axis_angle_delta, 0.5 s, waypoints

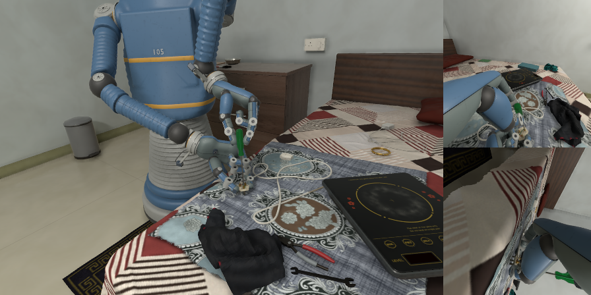R 587 443 24, 73 56 -40, -64 76 -11, 20, tips 26 42 198, 28 105 200, 11 72 101, -19 69 90. L 564 440 194, 55 5 -83, -2 -100 -8, 4, tips 27 -54 198, 29 -96 201, 11 -71 102, -19 -68 91. Camera 1341 551 518, -89 -20 -41, -19 98 -6

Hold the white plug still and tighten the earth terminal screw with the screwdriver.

right position: 0.0 0.0 0.0; rotation: -0.09 -0.68 0.73 0.1; gripper: 0.5; thumb: 0.0 1.1 -0.2; index: 0.1 -1.0 -0.2; middle: 0.0 0.0 0.0; ring: 0.0 0.0 0.0
left position: 0.1 0.4 0.0; rotation: 0.25 0.09 -0.96 25.5; gripper: 0.0; thumb: 0.1 -1.2 -0.3; index: 0.2 1.3 -0.4; middle: 0.0 0.0 0.0; ring: 0.0 0.0 0.0
